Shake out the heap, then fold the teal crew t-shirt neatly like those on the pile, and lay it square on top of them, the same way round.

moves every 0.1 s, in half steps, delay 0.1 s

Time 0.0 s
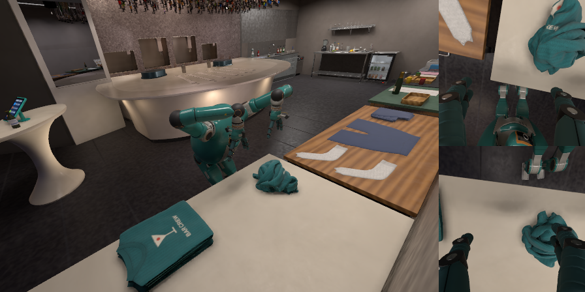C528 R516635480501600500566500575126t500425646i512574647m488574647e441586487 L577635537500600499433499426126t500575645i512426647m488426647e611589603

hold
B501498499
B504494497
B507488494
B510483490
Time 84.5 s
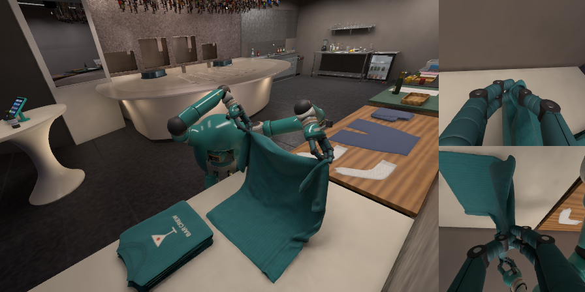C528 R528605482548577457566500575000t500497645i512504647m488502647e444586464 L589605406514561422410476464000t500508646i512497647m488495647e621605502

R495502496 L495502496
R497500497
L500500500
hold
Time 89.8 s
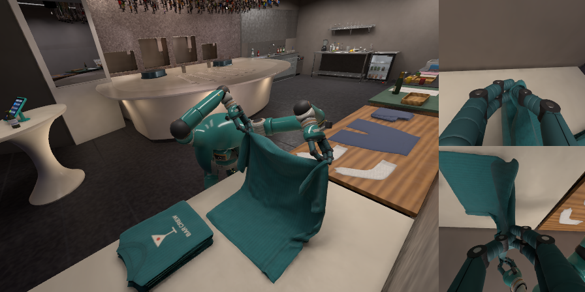C528 R527605481548576457566500575000t500497645i512504647m488502647e450587456 L588605405515562423410476464000t500508646i512497647m488495647e620605502

R472500485500510500500 L449500467498510499500 B497503523
R468500484500510500500 L444500462500510500500 B497503523
R468500484500510500500 L443500462499510502500 B497503524
R469500482502510501500 L442500463500510500500 B497504524
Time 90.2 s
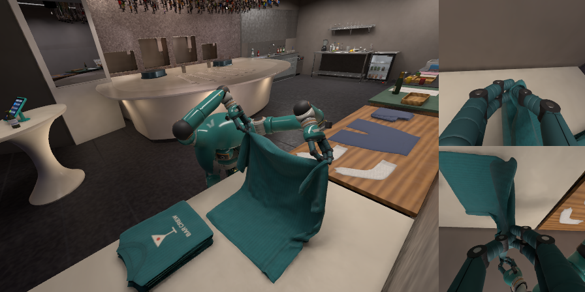C528 R527605481548576457567500575000t500497645i512504647m488502647e453587454 L588605405514562422410476464000t500508646i512497647m488495647e619605503

R469500482502510501500 L444500464500510500500 B497504524
R470498484499510502500 L444500462500510500500 B497503525
R468498484500510500500 L443500462498510499500 B497503525
R466500483500510500500 L440498463498510499500 B497503525
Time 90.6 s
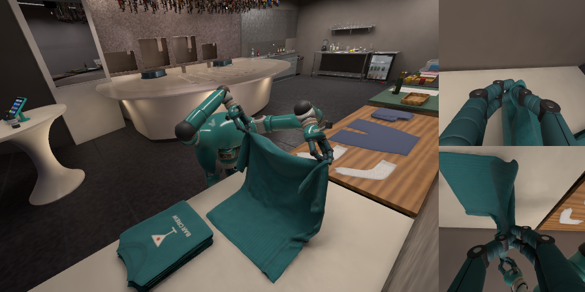C528 R528605481548577457566500575000t500497645i512504647m488502647e456587451 L588605405514562423410476464000t500508646i512497647m488495647e617605505

R469500482500510500500 L443498462500508500500 B497503524
R470500484500510500500 L444500462500508500500 B497503524
R470500484500510500500 L444502464500510500500 B497504524
R470500484500510500500 L445500465499510502500 B498504524
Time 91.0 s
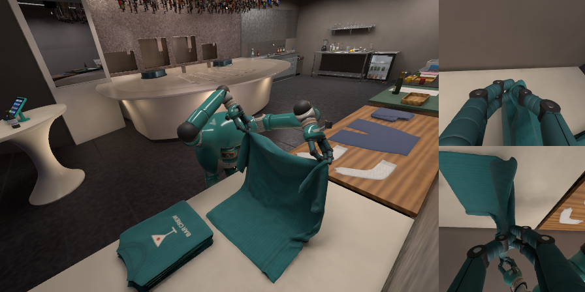C528 R527605481548576457567500575000t500497645i512504647m488502647e459588449 L588605405515562423410476464000t500508646i512497647m488495647e614604507

R472500485499508502500 L448498464499510502500 B498503523
R470500483500508500500 L448500464498510499500 B497503522
R470500484500508500500 L447500466498508499500 B497503521
R473498488500510500500 L450498469500508500500 B497503521
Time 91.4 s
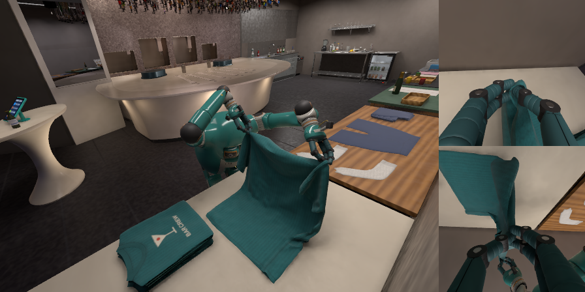C528 R527605481549576457566500575000t500497645i512504647m488502647e462588447 L588605405514561422410476464000t500508646i512497647m488495647e611603510

R475500487500510500500 L452500470500508500500 B498503520
R476500485500508500500e470498500 L455502469500508500500 B498503520
R478500486502506501500 L458500471500508500500 B498502519
R479498488502506501500 L459498473500506500500 B498502517
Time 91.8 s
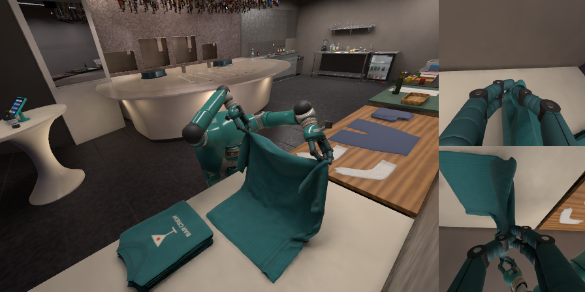C528 R528605481548576457566500575000t500497645i512504647m488502647e464588446 L589605405514562423410476464000t500508646i512497647m488495647e607603512

R478500490500506500500 L460498476498506499500 B498502516
R481500489500506500500 L467502477498506499500 B498502515
R483500490500506500500 L472502479500506500500 B498502514
R484500491500506500500 L471500481 B498502512
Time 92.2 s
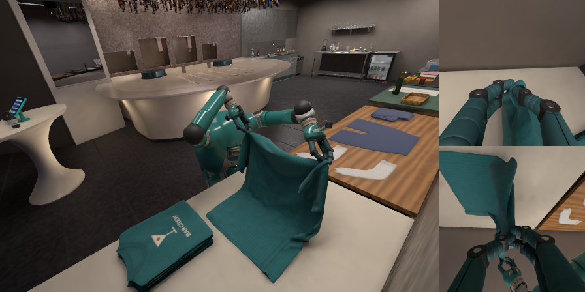C528 R528605481549577458566500575000t500497645i512504647m488502647e466589445 L589605405515561422410476464000t500508646i512497647m488495647e604602514

R485500494 L472498483500504500500 B499502511
R487500494500504500500 L476498485500504500500 B499501510
R490500493500504500500 L482500486500504500500 B499501508
R492500494500504500500 L485502489 B499501507
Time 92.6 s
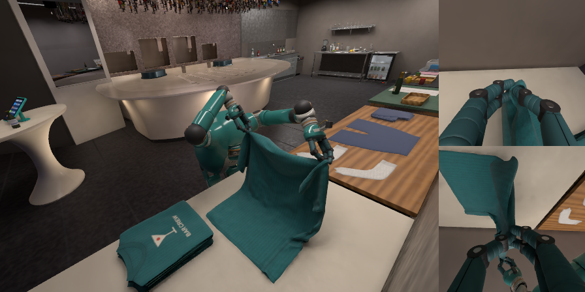C528 R528605481549576458566500575000t500497645i512504647m488502647e467589445 L589605405515562423410476464000t500508646i512497647m488495647e601602515

R493498497 L485500494500502500500 B499501506
R495500498 L492500494 B499501504
R496500498 L495500496 B500500502
L496500498
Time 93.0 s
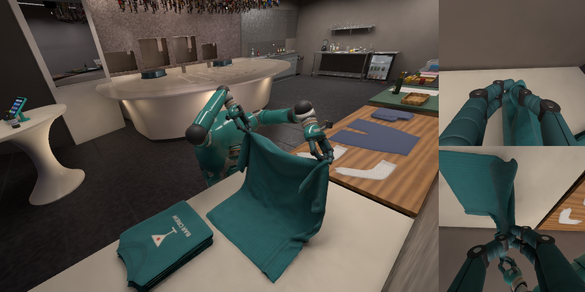C528 R528605482549576458566500575000t500497645i512504647m488502647e467589445 L589605406515562423410476463000t500508646i512497647m488495647e599602515

hold
hold
L500498500
hold
